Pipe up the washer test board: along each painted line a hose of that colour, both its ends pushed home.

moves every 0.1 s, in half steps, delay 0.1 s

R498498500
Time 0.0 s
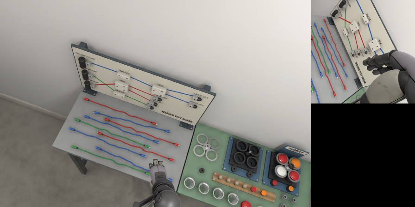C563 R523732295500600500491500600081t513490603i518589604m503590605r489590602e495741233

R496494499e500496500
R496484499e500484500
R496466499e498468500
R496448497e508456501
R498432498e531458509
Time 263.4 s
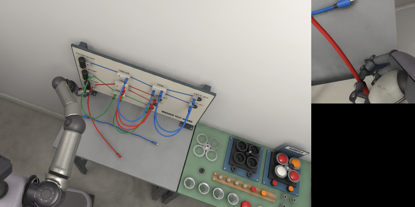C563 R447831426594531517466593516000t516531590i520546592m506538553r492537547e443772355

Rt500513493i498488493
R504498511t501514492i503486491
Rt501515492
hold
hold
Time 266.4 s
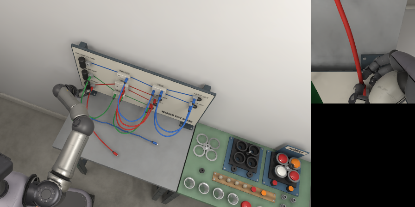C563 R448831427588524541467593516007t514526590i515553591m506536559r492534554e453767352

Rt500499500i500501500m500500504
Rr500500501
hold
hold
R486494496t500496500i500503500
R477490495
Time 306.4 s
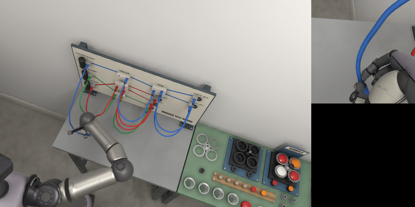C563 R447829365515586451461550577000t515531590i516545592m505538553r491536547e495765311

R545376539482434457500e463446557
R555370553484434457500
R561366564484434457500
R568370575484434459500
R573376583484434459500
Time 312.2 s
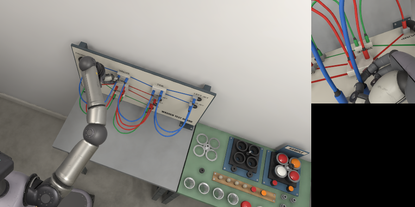C563 R486777414591540509460590518000t514529590i516548591m505537556r492535550e469746337

Rm500500505r500499505
Rt500498500i500502500
Rr500501501
hold
hold
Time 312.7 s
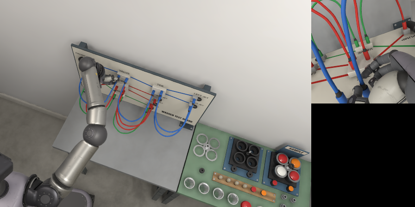C563 R486776414591539509460590518008t515525590i515554592m505537562r492534556e469746337

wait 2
R488492500
R477488503
R471484504
R469482504
R474470500503500507500
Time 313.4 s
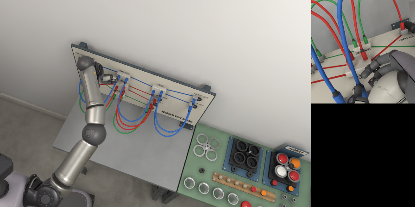C563 R483775415591540509459590518008t515525590i515554592m505537562r492534556e467745338

R479454493506498513500t499495501i499504500
R481424477513494520500t498488502i498511500
R482396457519492525500
R478386428520490529500t499492500e551464429
R474390403516490531500t500497499e558470420
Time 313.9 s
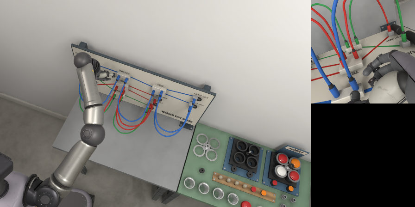C563 R479764412587548514450584522023t513514592i513564592m505537562r492534556e470739332

R470406401508492529500e549478428
R471422411502494529500
R473444433498498524500
R476464454497500518500
R486482474
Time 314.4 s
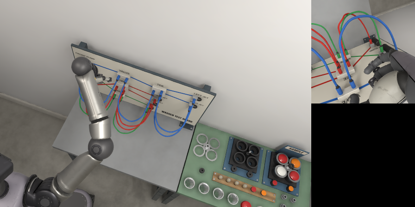C563 R474748396575563521434571523026t513513591i513565592m505537562r492534556e477736321

R492492487497500506500
hold
R496498497
R496498499500500500500
hold
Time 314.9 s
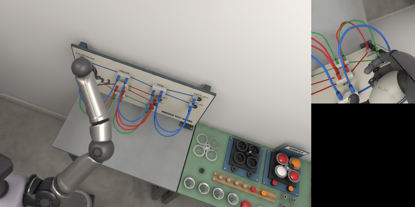C563 R473747393573565520432569522026t513513591i513565592m505537562r492534556e477735321

hold
hold
hold
hold
hold
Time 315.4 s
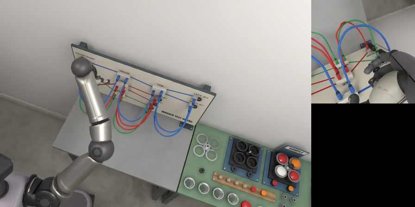C563 R473747393573565520432569523026t513513591i513565592m505537562r492534556e477735321

hold
hold
hold
hold
hold
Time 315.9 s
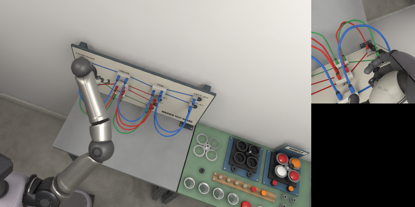C563 R473747393573565520432569523026t513513591i513565592m505537562r492534556e477735321

done
